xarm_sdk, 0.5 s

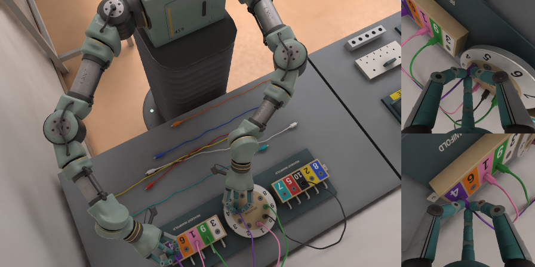R 710 -390 900, 65 38 -66, 56 34 75, 7, tips 0 -15 147, 9 5 144, -8 5 144. L 686 -146 900, 62 -37 -69, -59 35 -73, 7, tips 0 14 146, 9 -6 144, -9 -6 144. Base. Camera 716 -299 1868, -30 17 -94, 48 88 0
right.set_servo_cartesian([710.0, -390.1, 900.3, 131.3, 0.4, 120.9])
right.set_gripper_position(44)
right.move_thumb(0.0, -15.4, 146.8)
right.move_index(9.4, 4.9, 144.4)
right.move_middle(-7.7, 4.7, 144.2)
left.set_servo_cartesian([686.2, -146.4, 900.2, -133.4, 0.0, -121.0])
left.set_gripper_position(42)
left.move_thumb(0.0, 13.8, 146.3)
left.move_index(8.9, -5.8, 143.8)
left.move_middle(-8.5, -5.5, 143.6)
base.move(0.0, 0.0, 0.0)

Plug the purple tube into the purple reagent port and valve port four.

right.set_servo_cartesian([705.6, -391.7, 877.5, 132.4, 0.3, 121.2])
right.set_gripper_position(1)
right.move_thumb(0.0, -15.3, 146.8)
right.move_index(-2.5, -1.3, 137.5)
right.move_middle(6.6, -3.6, 134.6)
left.set_servo_cartesian([682.4, -143.6, 878.7, -134.3, 0.0, -121.0])
left.set_gripper_position(0)
left.move_thumb(0.0, 13.5, 146.2)
left.move_index(-3.3, 1.7, 136.2)
left.move_middle(4.6, 2.0, 135.1)
